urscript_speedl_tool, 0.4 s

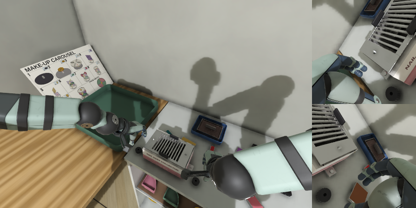R 169 490 232, 0 100 -1, 30 1 95, 42, tips 12 12 105, 20 66 106, 5 66 105, -8 34 55. L -79 506 365, -1 100 0, -65 -1 -76, 65, tips 12 -2 106, 19 -79 105, 5 -79 105, -9 -34 56. Base. Camera 592, 0 65 76, 100 0 0

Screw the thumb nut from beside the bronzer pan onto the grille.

speedl(in_tool([0.034, -0.013, 0.110, 0.00, -0.01, 0.07]), a=5) # right
rq_move(122) # right
set_thumb([0.000, 0.000, 0.000]) # right
set_index([0.000, 0.000, 0.000]) # right
set_middle([0.000, 0.000, 0.000]) # right
set_ring([0.000, 0.000, 0.000]) # right
speedl(in_tool([-0.002, 0.001, 0.075, 0.00, 0.01, 0.02]), a=5) # left
rq_move(104) # left
set_thumb([0.001, -0.017, 0.001]) # left
set_index([0.000, 0.019, 0.001]) # left
set_middle([0.000, 0.020, 0.001]) # left
set_ring([0.000, 0.000, 0.000]) # left
set_base([0.000, 0.000, 0.000])
